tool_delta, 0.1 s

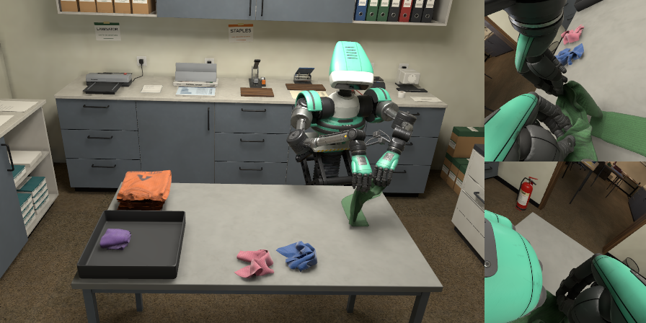R 531 829 1484, 9 100 0, 2 0 -100, 0, tips 16 48 121, 21 57 126, 4 54 124, -13 51 121, -28 52 109. L 609 830 1542, -1 100 -1, 68 1 73, 0, tips 18 -44 121, 22 -60 125, 4 -57 125, -13 -54 122, -28 -56 109. Base. Camera 1012, 1 44 90, 100 -3 0

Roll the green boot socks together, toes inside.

R507518501496500500501t502520489i499484493m500495498r500501500l500500500 L483492500508500500500t501480490i498517493m501506497r500499500 B500500500
